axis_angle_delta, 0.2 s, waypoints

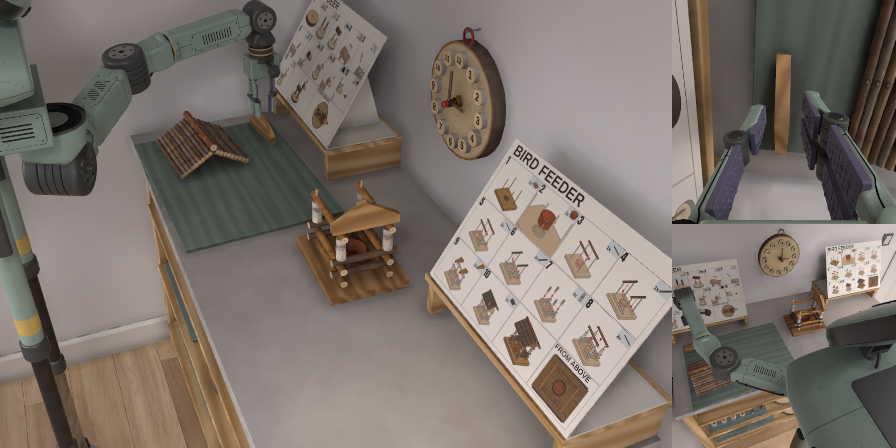R 759 393 98, 0 0 -100, -99 -15 0, 33. Base. Camera 233 -1357 982, 32 76 -57, 92 -38 1

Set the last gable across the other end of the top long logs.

position: 0.1 0.7 -0.2; rotation: 0.81 -0.36 -0.47 0.5
base: 0.0 0.0 0.0
